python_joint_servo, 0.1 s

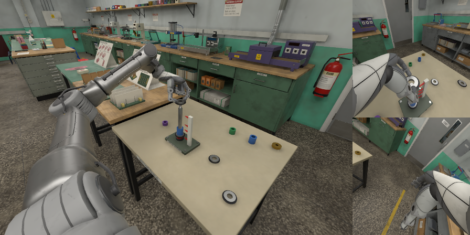R joints 71 77 -28 102 -101 96 -142, 577 -310 1108, 0 0 -100, 100 0 0, 104, tips 9 -10 133, 25 112 135, 7 113 135, -11 113 131. L joints 21 85 5 86 118 -80 2, 556 543 996, -14 -51 -85, -97 26 0, 20, tips 16 -25 123, 17 -74 124, 7 -49 68, -11 -47 60. Torso joints 589. Base. Head 49 32. Camera 113 69 1310, 56 64 -53, 75 -66 0
right.servo_j([1.231, 1.346, -0.492, 1.789, -1.762, 1.678, -2.480])
right.gripper.move(0.104)
right.move_thumb(0.009, -0.010, 0.133)
right.move_index(0.025, 0.112, 0.135)
right.move_middle(0.007, 0.113, 0.135)
right.move_ring(-0.011, 0.113, 0.131)
left.servo_j([0.360, 1.476, 0.082, 1.509, 2.054, -1.393, 0.041])
left.gripper.move(0.020)
left.move_thumb(0.016, -0.025, 0.123)
left.move_index(0.017, -0.074, 0.124)
left.move_middle(0.007, -0.049, 0.068)
left.move_ring(-0.011, -0.047, 0.060)
torso.move(0.589)
base.move(0.000, 0.000, 0.000)
head.move(0.852, 0.553)

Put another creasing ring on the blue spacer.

left.servo_j([0.334, 1.463, 0.085, 1.519, 2.044, -1.375, 0.030])
left.gripper.move(0.005)
left.move_thumb(0.017, -0.042, 0.118)
left.move_index(0.019, -0.060, 0.118)
left.move_ring(-0.011, -0.046, 0.060)
head.move(0.849, 0.554)
